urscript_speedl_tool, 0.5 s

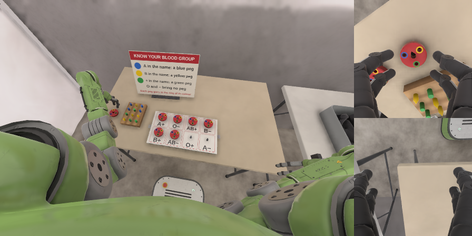R 558 656 85, 0 100 0, -99 0 16, 126, tips 18 -74 147, 18 74 147, -18 74 147, -18 -74 147. L -434 706 478, 0 100 0, 63 0 77, 62, tips 18 39 146, 18 -39 146, -18 -39 146, -18 39 146. Base. Camera 765, 0 87 50, 100 0 0

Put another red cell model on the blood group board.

speedl(in_tool([0.000, 0.000, 0.000, 0.00, 0.00, 0.00]), a=5) # right
rq_move(0) # right
set_thumb([0.000, 0.000, 0.000]) # right
set_index([0.000, 0.000, 0.000]) # right
set_middle([0.000, 0.000, 0.000]) # right
set_ring([0.000, 0.000, 0.000]) # right
speedl(in_tool([-0.001, 0.001, 0.069, 0.00, 0.00, 0.00]), a=5) # left
rq_move(129) # left
set_thumb([0.000, 0.000, 0.000]) # left
set_index([0.000, 0.000, 0.000]) # left
set_middle([0.000, 0.000, 0.000]) # left
set_ring([0.000, 0.000, 0.000]) # left
set_base([0.000, 0.000, 0.000])
